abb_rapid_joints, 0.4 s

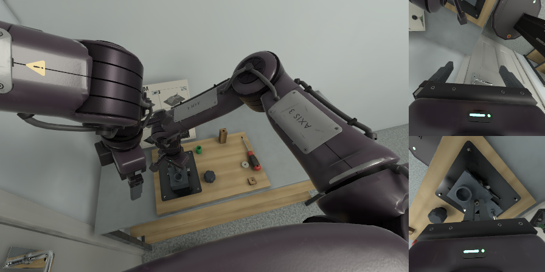R joints 91 0 -131 75 -51 11 -145, 487 -10 85, 0 -1 -100, 72 69 0, 10. L joints 148 10 -125 123 -60 42 117, 354 102 373, -2 28 -96, -95 -30 -6, 110. Torso joints 847. Base. Head -17 52. Camera 128 -21 751, 58 -18 -79, -29 -96 0
T_ROB_R: MoveAbsJ [91.5,0.1,-130.6,75.0,-51.0,10.9,-145.3], vmax, fine, tool0;
T_ROB_R: g_MoveTo 9.6;
T_ROB_L: MoveAbsJ [148.1,9.6,-125.1,123.3,-59.9,42.2,117.3], vmax, fine, tool0;
T_ROB_L: g_MoveTo 110.0;
Set_torso [847.2];
Set_base [0.0,0.0,0.0];
Set_head [-16.6,52.3];

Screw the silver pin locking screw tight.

T_ROB_R: MoveAbsJ [86.8,3.5,-122.5,73.7,-57.6,5.3,-115.8], vmax, fine, tool0;
T_ROB_R: g_MoveTo 0.2;
T_ROB_L: MoveAbsJ [148.1,9.6,-125.1,123.4,-59.9,42.2,117.4], vmax, fine, tool0;
